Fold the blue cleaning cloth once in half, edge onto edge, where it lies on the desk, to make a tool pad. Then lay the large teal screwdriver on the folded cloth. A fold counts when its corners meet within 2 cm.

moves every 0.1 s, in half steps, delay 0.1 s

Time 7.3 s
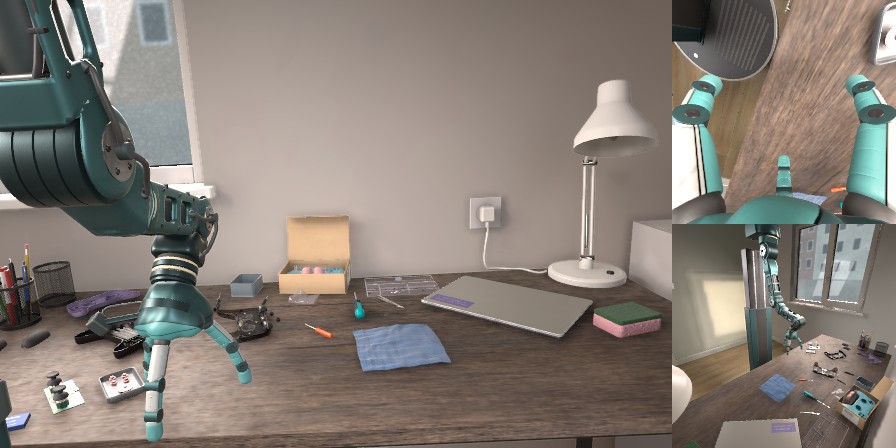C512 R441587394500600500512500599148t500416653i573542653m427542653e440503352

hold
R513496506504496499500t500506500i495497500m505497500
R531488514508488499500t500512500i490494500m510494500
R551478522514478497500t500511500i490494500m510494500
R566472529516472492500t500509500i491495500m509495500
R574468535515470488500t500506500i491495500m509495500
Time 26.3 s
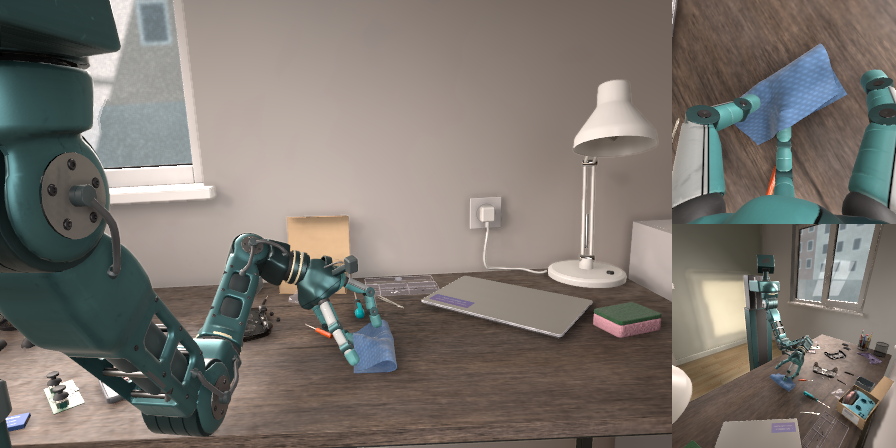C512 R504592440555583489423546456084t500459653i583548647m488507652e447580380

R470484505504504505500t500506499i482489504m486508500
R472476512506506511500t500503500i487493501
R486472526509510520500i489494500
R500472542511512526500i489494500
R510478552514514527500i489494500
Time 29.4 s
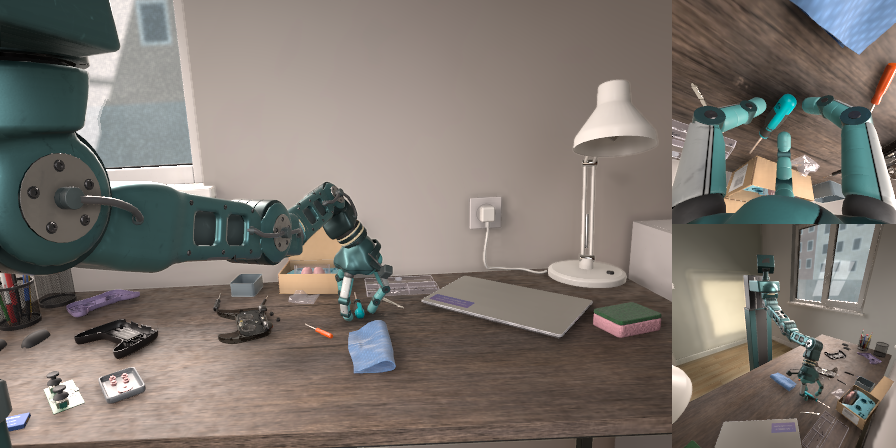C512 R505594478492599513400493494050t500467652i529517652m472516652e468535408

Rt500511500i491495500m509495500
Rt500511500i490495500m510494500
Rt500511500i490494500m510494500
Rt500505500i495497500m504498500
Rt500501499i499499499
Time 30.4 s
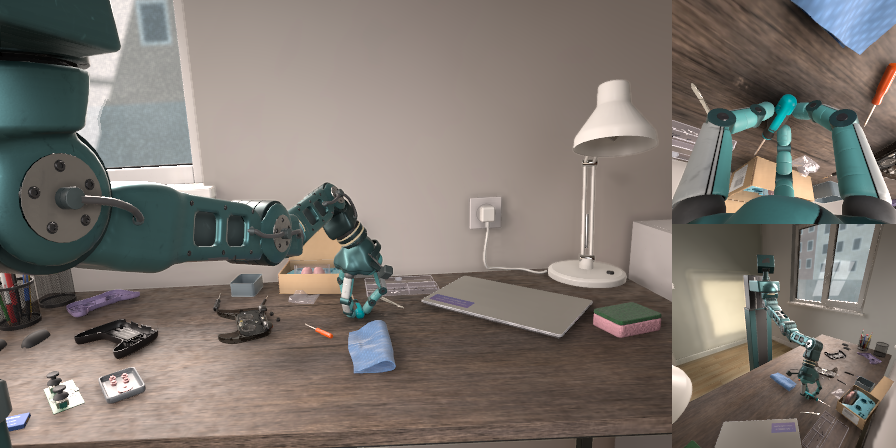C512 R505595478492599513400493494024t500478652i517510651m483510651e468535408

Rm507495497
hold
R500492500
R500476500m506495497
R500458494t500510496i495496497m506495497
R500442481i495496497m506495497
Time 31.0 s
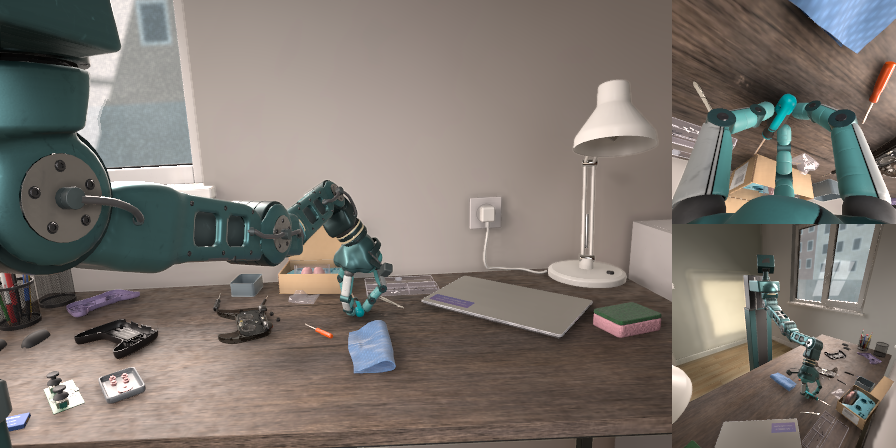C512 R505591478492599513400493494024t500478652i517510651m484509651e468536408

R498446460i495495497m505494497
R497464437i496495498m505494497
R495484421i496495498m505494497
R496494412i496495498m505494497
R495498404i496495498m505494497
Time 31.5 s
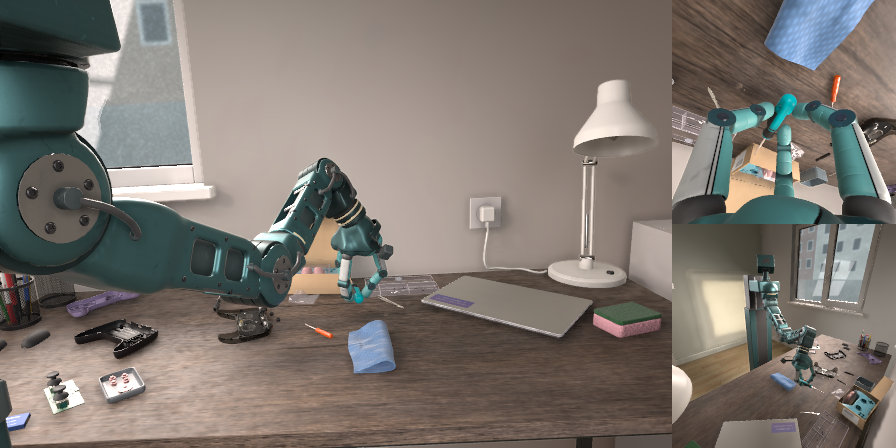C512 R504581464492599514400493494024t500478652i517510651m484509651e468555399

R495500402i496495498m505493497
R495502404i496495498m505493497
R499508403498504501500i497494498m504493497
R502518410498510501500i497494498m504493497
R512534432498514501500i497494498m504493497
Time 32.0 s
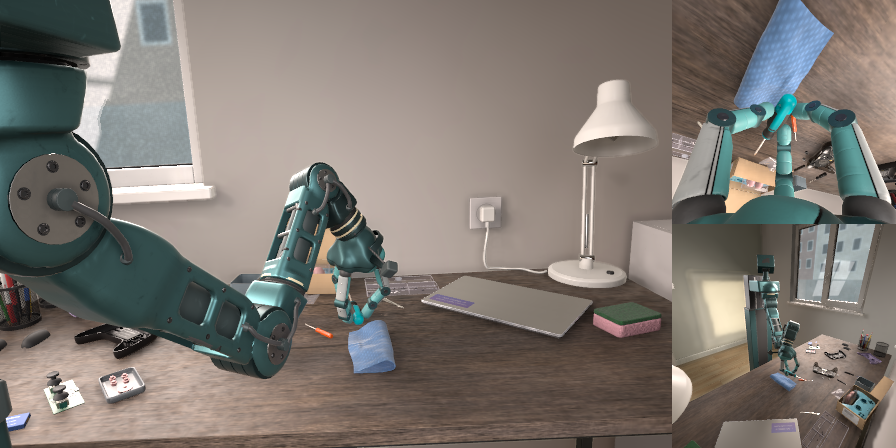C512 R503582438493599514400493497024t500478652i517510651m484509651e467571385

R519546459498516501500i497494498m504493497
R521544482498514501500i497494498m504493497
R516536492498512501500i497494498m504493497
R512524498500508500500i498494498m504493497
R506516500500506500500i492496496m508495496
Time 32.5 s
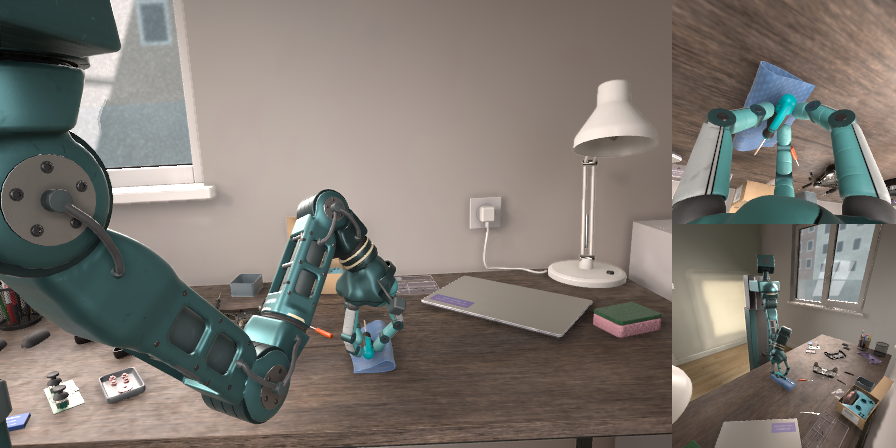C512 R507593429494599514401492509024t500478652i517510651m484509651e467576378

hold
R500502500
hold
hold
hold
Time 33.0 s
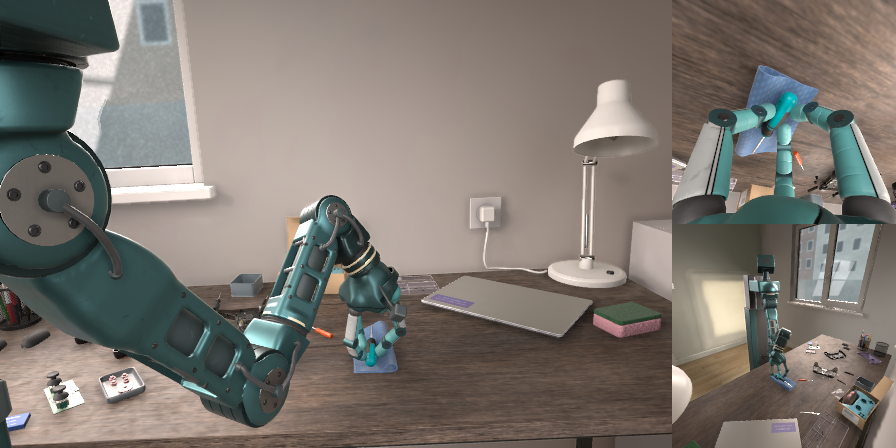C512 R507593430494599515401493511019t500480651i514508649m485509651e467576378

R500500500
hold
hold
hold
R500500500
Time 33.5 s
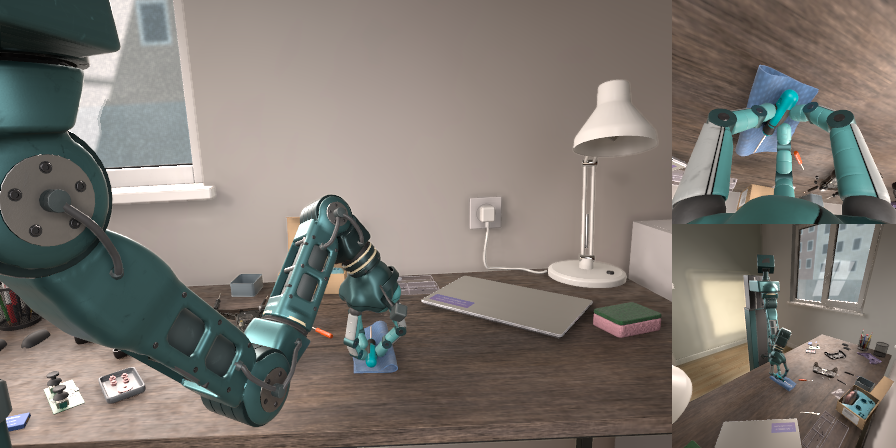C512 R508593430494599514401493511017t500481651i514508649m487508650e467576379

Rt500506498m503498499
Ri494496497m502499500
hold
Rt500504499i495497498m501500500
Rt500502500i498499499
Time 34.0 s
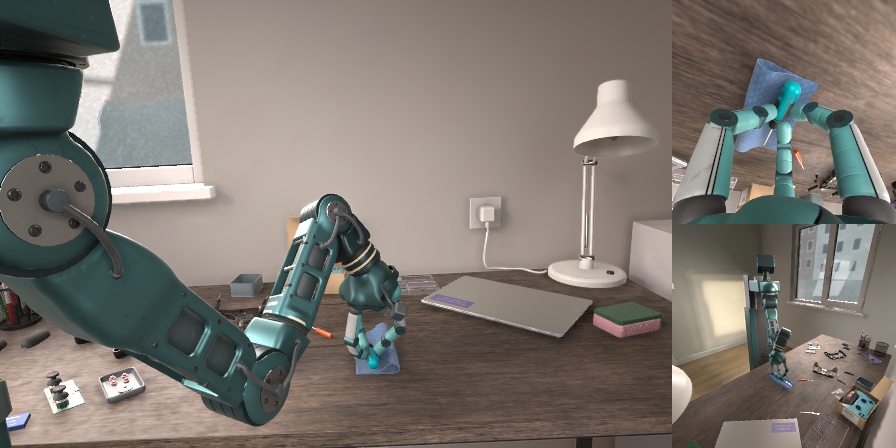C512 R508593430494599515401493511015t500482651i514508650m489506649e467576379

Rt500499500i501500500m499500500
Ri501501500m499501500
Rt500498500i502501500m498501500
Rt500497500i503502500m497502500
Rt500494500i506503500m493504501
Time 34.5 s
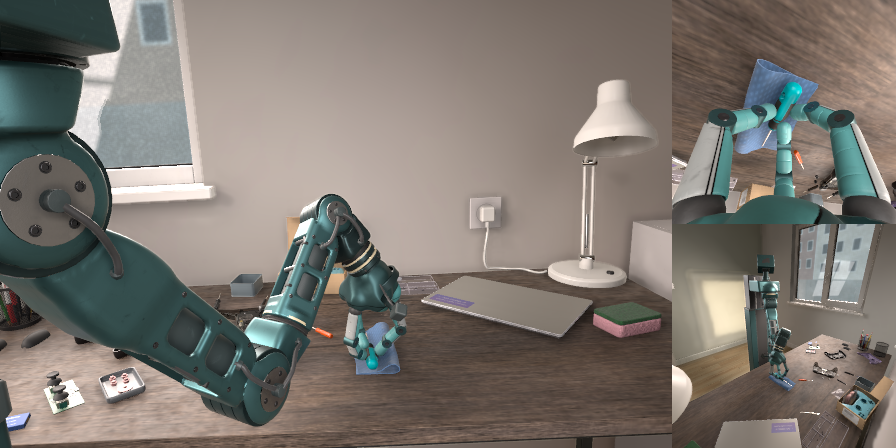C512 R508593430494599514401493511019t500479651i516509650m487507649e467576379

Rt500490501i510506502m487507503
Rt500492501i509505502
hold
Rt500499501m497502501
R500494500m498501501
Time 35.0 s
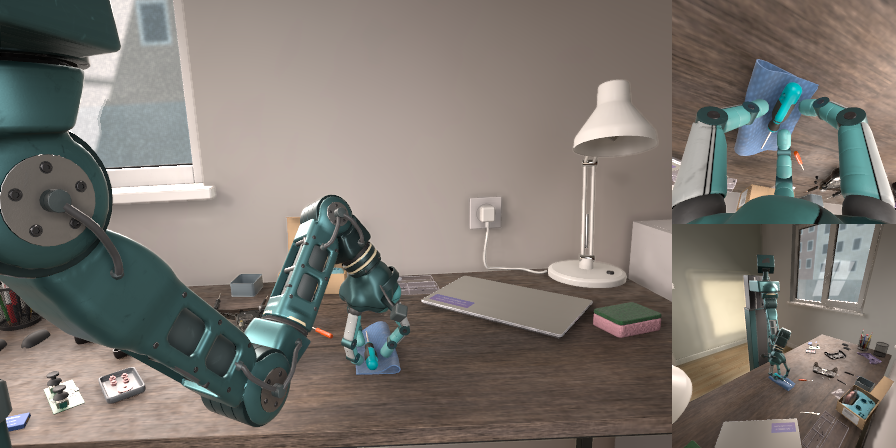C512 R508593430494599514401493511042t500470652i526515652m475514652e467576379

R500488500
R500474500504500499500
R500460500507500495500
R503444503512500491500
R505432509517500488500
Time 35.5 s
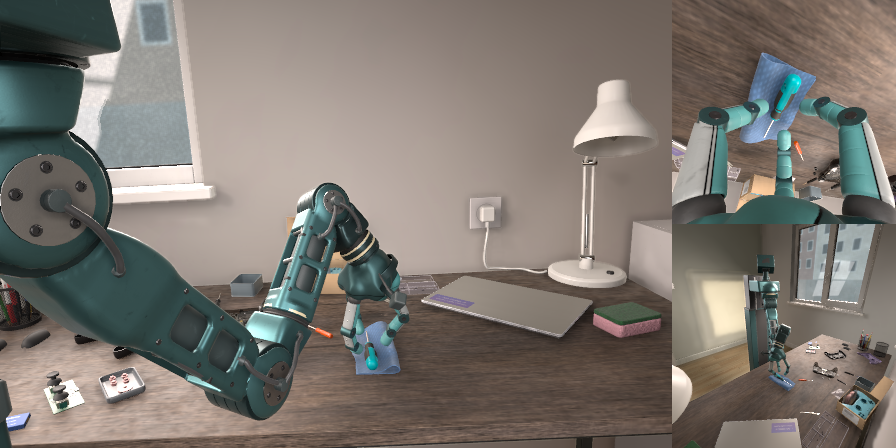C512 R508585430498598520401496511043t500470653i526515652m474515652e468574380

R509432512519500487500
R509438512517500488500
R508452510514500491500
R505466509511500494500
R504482505
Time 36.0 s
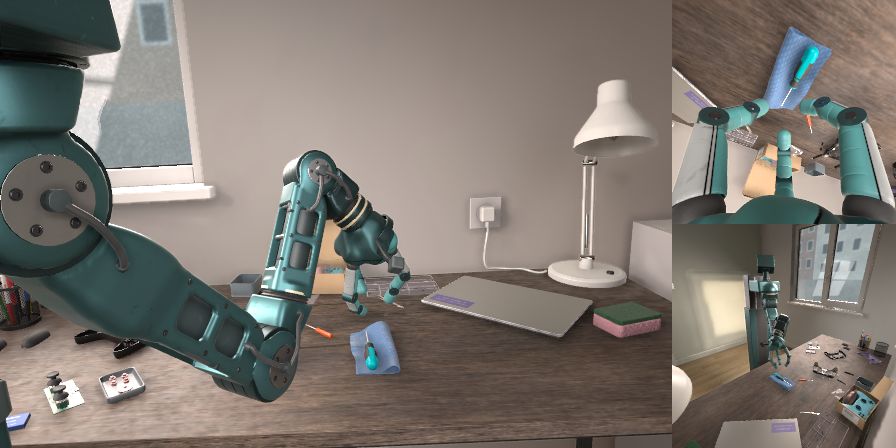C512 R510570433507594533401504510043t500470653i526515652m474515652e470571384

R501494502502500499500
hold
hold
hold
hold
